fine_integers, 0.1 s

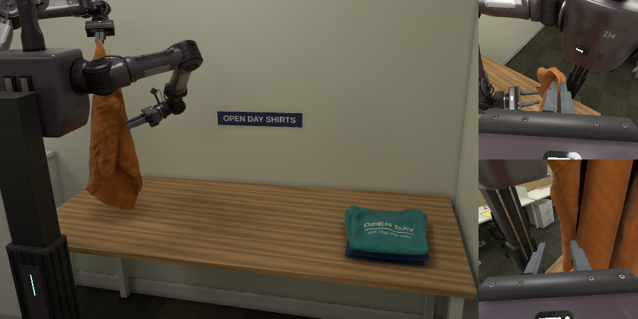R 367 -137 439, -62 74 -26, 77 64 0, 39. L 416 -23 749, -74 -32 -59, -39 92 0, 3. Base. Camera -1321 -1099 938, 90 27 -33, 27 -96 -5
36665,-13712,43901,-7972,-16990,-6079,3891,41572,-2280,74937,4488,-21698,2211,270,0,0,0

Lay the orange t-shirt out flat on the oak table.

36126,-13072,43724,-7979,-16986,-6086,3891,41579,-2291,74961,4474,-21686,2204,269,-2,-4,1
